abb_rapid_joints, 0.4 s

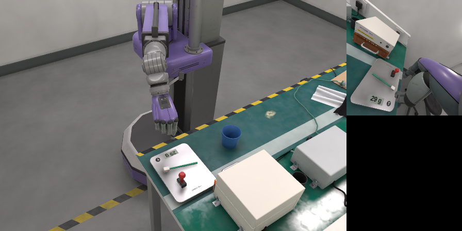R joints -61 96 19 12 -59 -19, 306 553 174, 1 3 -100, 22 97 4, 22, tips 15 19 122, 15 76 123, 6 36 86, -9 31 78, -18 32 70. Torso joints 580. Camera 655 1140 894, -38 -62 -69, -86 52 1
MoveAbsJ [-60.5,95.9,19.4,12.2,-58.6,-19.4], vmax, fine, tool0;
g_MoveTo 21.5;
Set_thumb [15.1,19.4,122.2];
Set_index [15.1,75.9,123.2];
Set_middle [6.1,36.1,86.3];
Set_ring [-8.9,31.2,78.4];
Set_little [-18.2,32.1,69.9];
Set_torso [580.0];

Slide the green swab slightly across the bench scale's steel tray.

Stop;
